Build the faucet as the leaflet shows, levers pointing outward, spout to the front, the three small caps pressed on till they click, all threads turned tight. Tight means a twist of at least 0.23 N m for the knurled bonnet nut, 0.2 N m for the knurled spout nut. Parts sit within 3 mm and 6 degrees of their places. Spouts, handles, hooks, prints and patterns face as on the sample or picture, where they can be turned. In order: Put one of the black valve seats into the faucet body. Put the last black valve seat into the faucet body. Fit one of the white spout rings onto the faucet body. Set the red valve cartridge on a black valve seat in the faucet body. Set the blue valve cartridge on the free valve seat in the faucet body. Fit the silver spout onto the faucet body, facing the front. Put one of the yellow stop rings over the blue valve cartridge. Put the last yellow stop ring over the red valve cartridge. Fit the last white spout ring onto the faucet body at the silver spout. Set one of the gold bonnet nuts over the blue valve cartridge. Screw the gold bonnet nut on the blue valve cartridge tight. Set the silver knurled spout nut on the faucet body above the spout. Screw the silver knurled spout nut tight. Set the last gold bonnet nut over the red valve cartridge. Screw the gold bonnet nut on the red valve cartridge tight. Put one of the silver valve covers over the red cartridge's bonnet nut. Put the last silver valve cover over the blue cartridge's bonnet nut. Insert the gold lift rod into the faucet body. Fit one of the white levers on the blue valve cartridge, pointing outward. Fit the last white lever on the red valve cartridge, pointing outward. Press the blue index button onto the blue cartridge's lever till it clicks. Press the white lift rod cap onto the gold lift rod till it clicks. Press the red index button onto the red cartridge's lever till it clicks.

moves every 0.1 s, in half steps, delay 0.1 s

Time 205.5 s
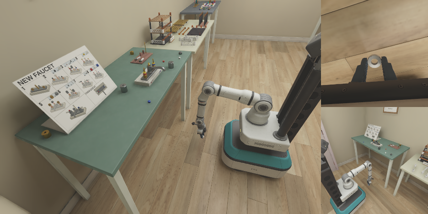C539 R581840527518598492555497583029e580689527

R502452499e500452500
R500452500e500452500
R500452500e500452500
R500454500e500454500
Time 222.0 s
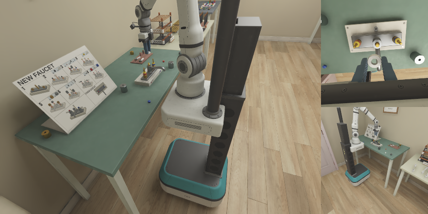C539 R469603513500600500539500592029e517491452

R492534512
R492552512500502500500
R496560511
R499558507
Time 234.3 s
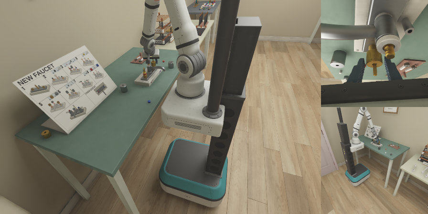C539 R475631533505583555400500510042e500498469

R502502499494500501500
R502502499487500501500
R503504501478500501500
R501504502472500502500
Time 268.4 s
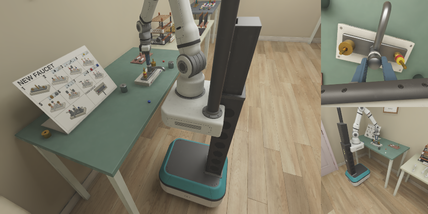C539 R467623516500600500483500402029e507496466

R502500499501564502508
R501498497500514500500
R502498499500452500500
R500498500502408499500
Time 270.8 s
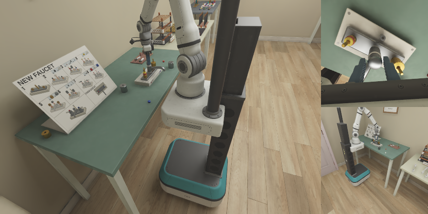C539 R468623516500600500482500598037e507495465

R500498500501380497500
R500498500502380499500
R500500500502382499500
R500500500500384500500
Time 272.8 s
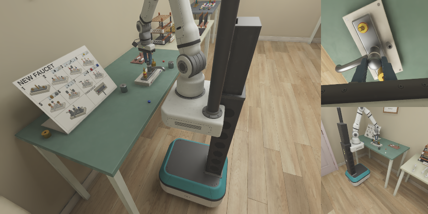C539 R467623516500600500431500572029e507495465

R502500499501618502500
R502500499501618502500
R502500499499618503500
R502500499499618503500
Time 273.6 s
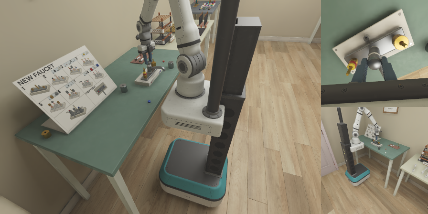C539 R467623516500600500579499561029e507495465

R501500497499620503500
R501500497499618503500
R501500497499618503500
R499500498500618504500
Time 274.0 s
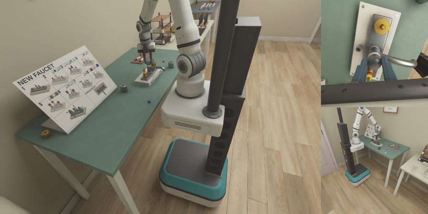C539 R468623516501600500598499481029e506496465

R499500498500618504500
R499500498500618504500
R499500498502618504500
R499500498502618504500
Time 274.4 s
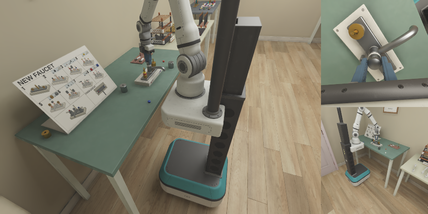C539 R468623516501600499552499415029e506496466

R499500498501620502500
R499500498501616502500
R499500498501604502500
R499500498501584502510
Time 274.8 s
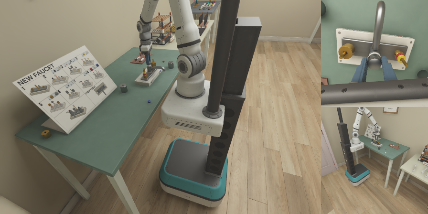C539 R468623516500600499472499404029e507496466

R500500500501546502508
R500500500500504500500
R498500501502450499500
R498500501502408499500
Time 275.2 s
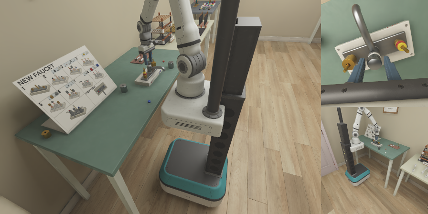C539 R468623516500600500440500420037e507495466

R500500500500386500500
R500500500500382500500
R500500500502382499500
R500500500502382499500
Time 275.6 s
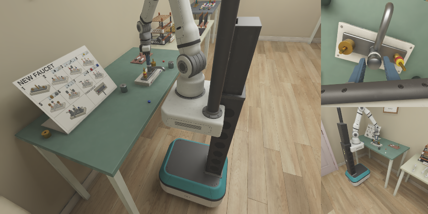C539 R468623516500600500508500400037e507496466

R500498500500382500500
R500500500499382498500
R500500500501382497500
R500500500502382499500
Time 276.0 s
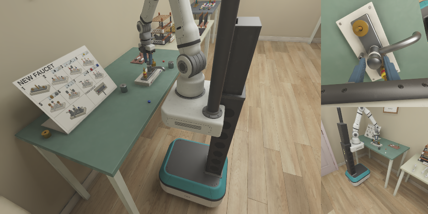C539 R467623516499600500572500431037e507495465

R500498500500382500500
R500500500500382500500
R500500500501380497500
R500500500501380497500
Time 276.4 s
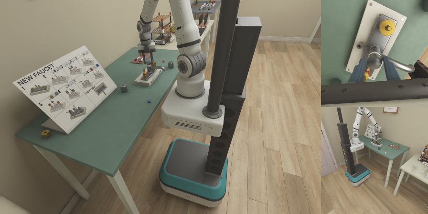C539 R467623516500600500600500507037e507495465

R500500500502382499500
R500500500500382500500
R502500499500382500500
R500500500501382497500
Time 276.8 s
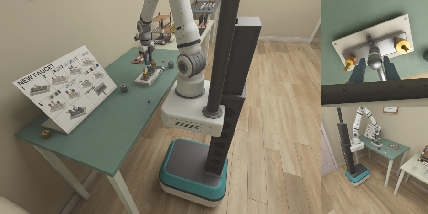C539 R467623516500600500552500585037e507495465

R500500500501382497500
R500498500502382499500
R500498500500382500500
R500500500500382500500
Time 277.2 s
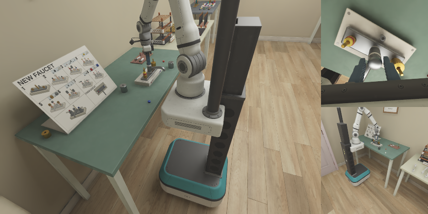C539 R467623516500600500482500598037e507495465

R500500500501382497500
R500500500502382499500
R500500500500380500500
R500500500500382500500
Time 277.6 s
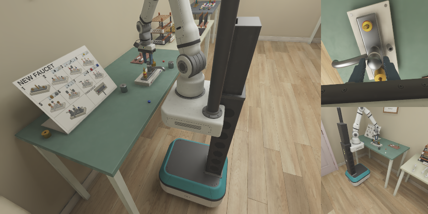C539 R467623516500600500415500553037e507495465

R500500500502390499500
R500498500502404499500
R500498500500440500500
R501500502500476500500
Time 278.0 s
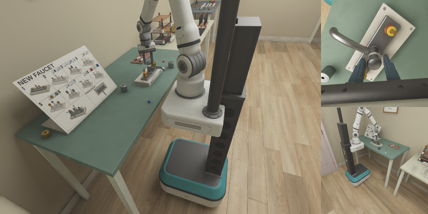C539 R467623516500600500405500468037e507495465

hold
hold
R500500500500512500487
R500500500500528500500
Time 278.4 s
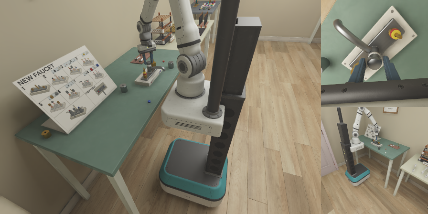C539 R468623516500600500409500458037e507495465

R500500500500564500500
R500500500498596501500
R500500500498614501500
R500500500499618503500
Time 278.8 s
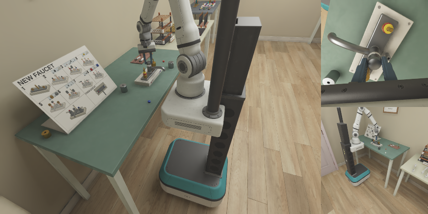C539 R467623516500600500400500498029e507496466

R500500500501620502500
R500500500499620503500
R500500500499618503500
R500500500501618502500
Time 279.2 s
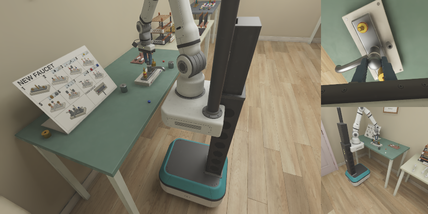C539 R467623516500600500432500573029e506496466

R500500500501618502500
R500500500501618502500
R500500500501618502500
R500500500501618502500
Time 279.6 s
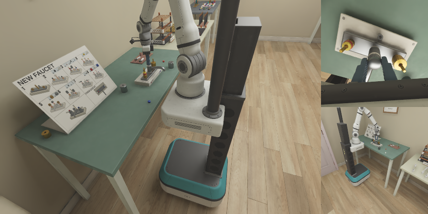C539 R467623516500600500508500600029e506496466

R500500500501620502500
R499500498501620502500
R499500498501618502500
R499500498499618503500
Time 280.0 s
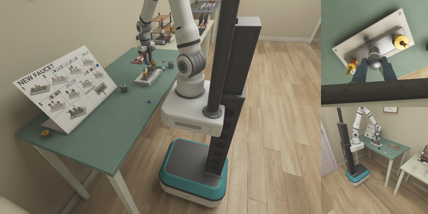C539 R467623516500600500573500568029e506496466

R499500498499618503500
R499500498499618503500
R499500498500618504500
R499500498500618504500
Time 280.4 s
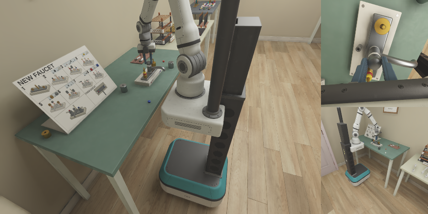C539 R468623516501600500598499482029e506496466

R499500498502620504500
R499500498502620504500
R499500498502618504500
R499500498502618504500
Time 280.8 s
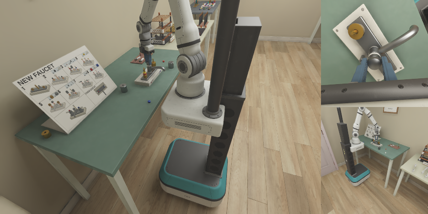C539 R468623516501600500560499420029e506496466

R499500498502618504500
R499500498501616502500
R499500498501604502500
R499500498501584502510
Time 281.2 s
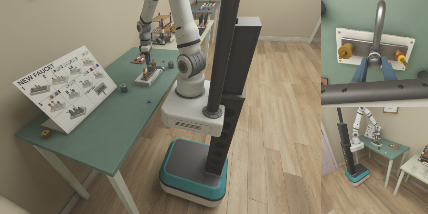C539 R468623516500600500472500404029e506496466

R500500500501546502508
R500498500500506500500
R500498500500452500500
R500500500502408499500
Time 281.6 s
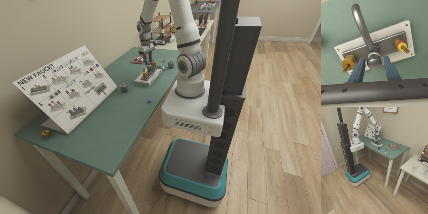C539 R468624516500600500439500421039e506496466

R500500500502386499500
R500500500500382500500
R500500500500382500500
R500500500502382499500
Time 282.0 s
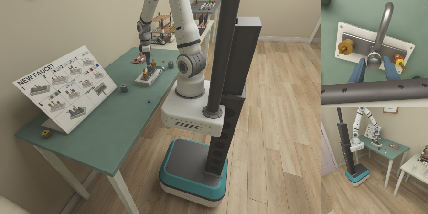C539 R467623516500600500507500400037e507496466

R500500500502380499500
R500500500499380498500
R500500500499382498500
R500500500502382499500
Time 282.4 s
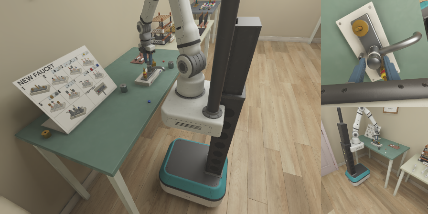C539 R468623516500600500579500439037e507496466

R500498500502382499500
R500498500501382497500
R500500500499382498500
R500500500500382500500
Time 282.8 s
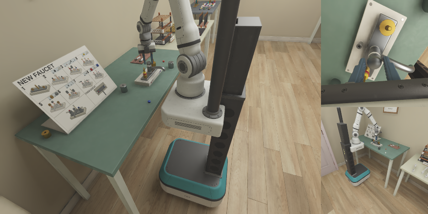C539 R467623516500600500598500518037e507496465

R500500500500382500500
R500500500502384499500
R500500500502404499500
R500500500502430499500
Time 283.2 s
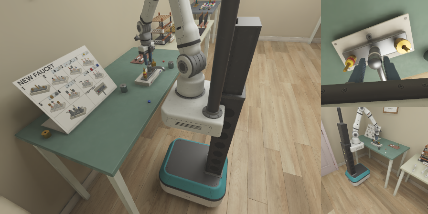C539 R467623516500600500553500585037e507496466

R500500500500462500500
R500500500
R500500500500498500500
hold
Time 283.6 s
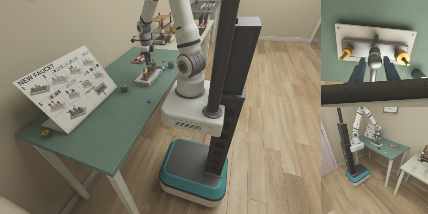C539 R467624516499600500523500597037e507496466

R500498500500502500486
R500498500500512500500
R501500502500528500500
R500500500500564500500
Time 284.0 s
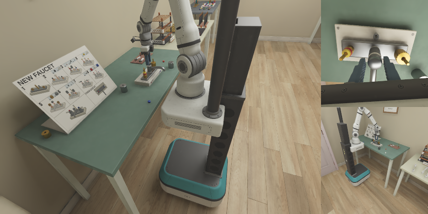C539 R467623516499600500524500597037e507496465

R501500497498590501500
R501500497498570501500
R501500497498538501500
R501500497498536501500
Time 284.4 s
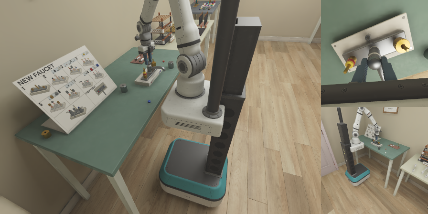C539 R467623516500600501567499574029e507496465

R501500497498554501500
R501500497498566501500
R501500497498568501500
R499500498499568503500
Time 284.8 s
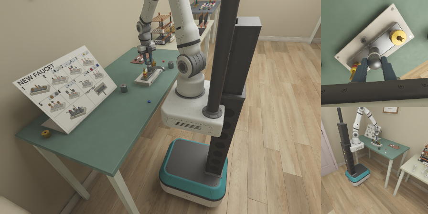C539 R467623516500600501588499548029e506496466

R499500498499568503500
R499500498499570503500
R499500498499570503500
R499500498499568503500
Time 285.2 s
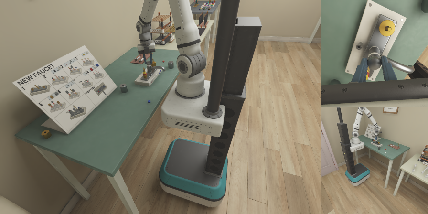C539 R468623516501600501600499501029e506496466

R499500498500568504500
R499500498500568504500
R499500498500570504500
R499500498500570504500
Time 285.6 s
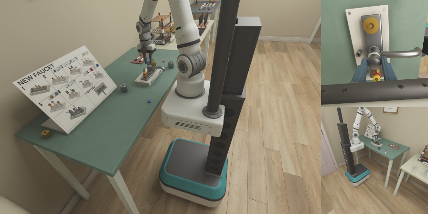C539 R468623516501600500589499454029e506496466

R499500498500570504500
R499500498502568504500
R499500498502568504500
R499500498502568504500
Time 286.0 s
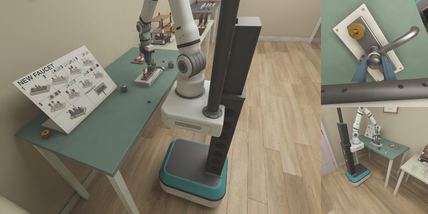C539 R468623516501600500561499421029e506496466

R499500498502570504500
R499500498502570504500
R499500498501568502500
R499500498501568502500
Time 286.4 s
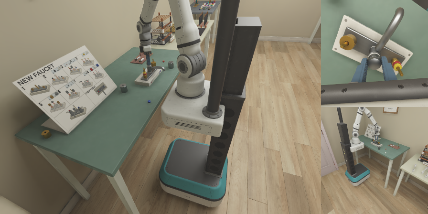C539 R468623516501600499517499401029e506496466

R499500498501570502500
R499500498501570502500
R499500498501566502500
R500500500500480500500
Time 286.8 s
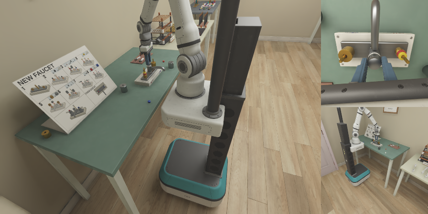C539 R467624516500600500465500406029e506496466

hold
hold
hold
hold
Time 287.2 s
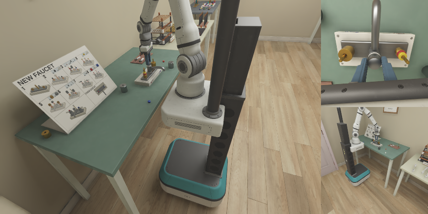C539 R467624516499600500472500404029e506496466

R502500499499504498500
R502500499499512498500
R502500499500512500500
hold
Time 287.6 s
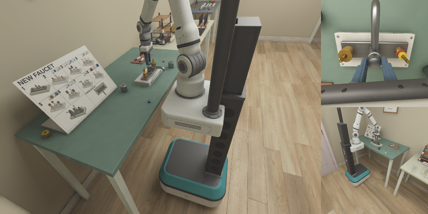C539 R467624516500600500469500405029e506496466

hold
R502500499500504500512
R502498499
hold
hold
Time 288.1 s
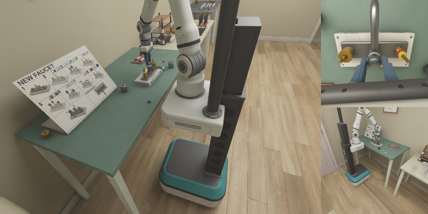C539 R467624516500600500468500405032e506496466

hold
hold
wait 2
R500480500
R498460496
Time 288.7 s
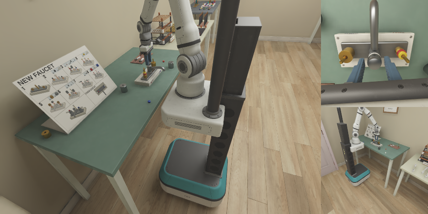C539 R468623516500600500467500406041e507496466

R491448484499494498500
R480450465499486498500
R463462442498474496500
R451476421499466494500
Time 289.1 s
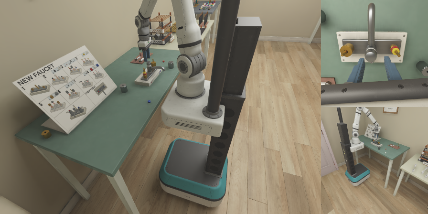C539 R466614513500600500471500404041e510493459

R443490407499462494500
R440498402499460494500
R440502402499460494500
R440506402499460494503
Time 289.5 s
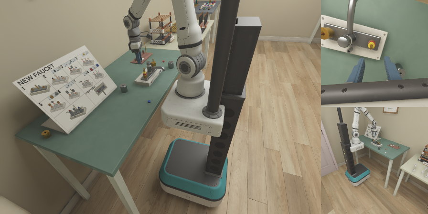C539 R455611495505600500497501400041e510492452

R440508402499460494500
R440510402499460494500
R440512402499460494500
R440512402499460494500
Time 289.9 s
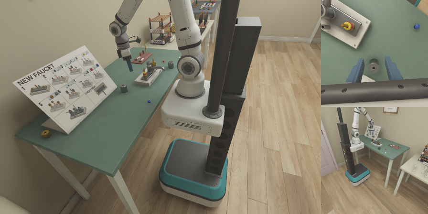C539 R443612475510599503525501403044e504493448

R440512402500460496500
R438512403502462495503
R438514403502462495500
R437516404502462495500
